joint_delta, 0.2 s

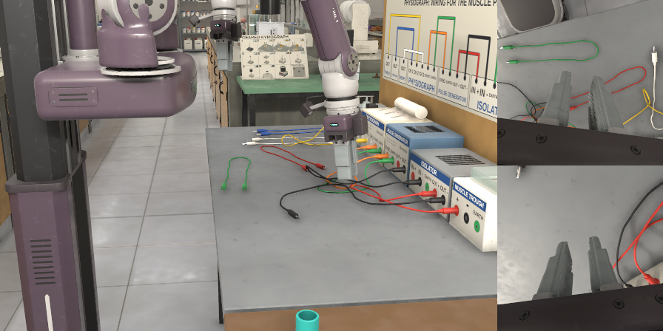R joints -23 42 37 78 -17 20 76, 458 -42 881, 10 -7 -99, 59 80 0, 23. L joints 60 15 30 97 6 47 -90, 241 470 1047, -1 -19 -98, 42 89 -18, 24. Torso joints 799. Base. Camera 140 -1135 1217, 10 96 -28, 99 -10 -1

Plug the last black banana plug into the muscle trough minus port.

R447439570542483493760500 L500499500500500499500500 B500500500
